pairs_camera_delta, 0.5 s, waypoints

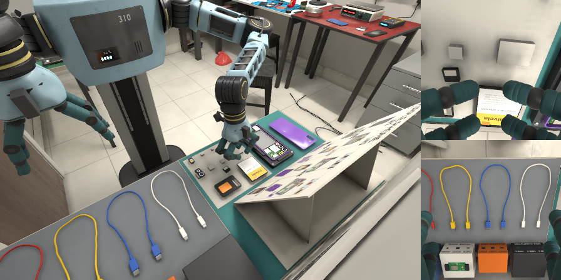R -248 5 356, 3 70 71, 83 -41 37, 112, tips 19 -66 131, 19 66 131, -19 66 131, -19 -66 131. L 89 49 646, 16 79 59, 77 -47 42, 18, tips 19 17 109, 19 -17 109, -19 -17 109, -19 17 109. Base. Camera 1297, -3 -70 -71

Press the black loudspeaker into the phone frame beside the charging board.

R: position x=+0 y=+0 z=+0 rotation rx=+0.0 ry=+0.1 rz=-0.1 | L: position x=-25 y=+43 z=-17 rotation rx=-3.2 ry=+0.6 rz=-2.7 grip=-1 thumb thumb_x=+0 thumb_y=+0 thumb_z=+0 index index_x=+0 index_y=+0 index_z=+0 middle middle_x=+0 middle_y=+0 middle_z=+0 ring ring_x=+0 ring_y=+0 ring_z=+0 | base forward=+0 left=+0 turn_left=+0.0
